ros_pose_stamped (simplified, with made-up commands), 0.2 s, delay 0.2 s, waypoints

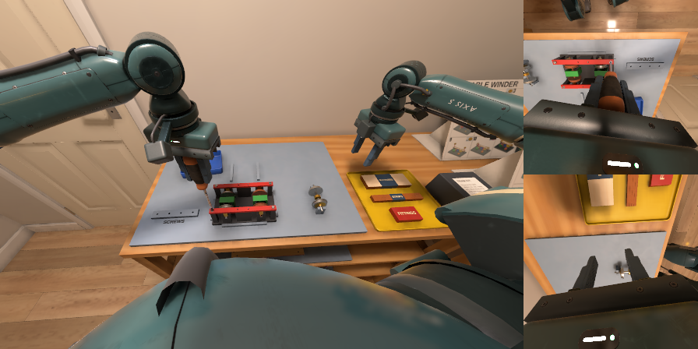R 388 -430 159, 0 0 -100, -100 8 0, 50. L 389 25 223, 0 0 -100, 47 88 0, 29. Base. Head -18 47. Camera 105 -25 499, 65 -21 -73, -31 -95 0
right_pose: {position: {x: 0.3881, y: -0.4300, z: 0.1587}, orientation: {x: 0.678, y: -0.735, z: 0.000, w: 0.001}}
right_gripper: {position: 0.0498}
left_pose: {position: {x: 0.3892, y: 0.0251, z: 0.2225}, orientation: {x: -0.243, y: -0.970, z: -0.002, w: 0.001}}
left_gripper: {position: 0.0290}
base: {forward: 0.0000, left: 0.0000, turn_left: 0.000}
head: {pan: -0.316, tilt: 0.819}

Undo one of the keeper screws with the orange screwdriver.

right_pose: {position: {x: 0.3889, y: -0.4298, z: 0.1587}, orientation: {x: 0.679, y: -0.734, z: -0.006, w: -0.002}}
left_pose: {position: {x: 0.3893, y: 0.0240, z: 0.2195}, orientation: {x: 0.209, y: -0.978, z: -0.003, w: 0.001}}
left_gripper: {position: 0.0000}
base: {forward: -0.0006, left: -0.0001, turn_left: 0.000}
head: {pan: -0.314, tilt: 0.819}
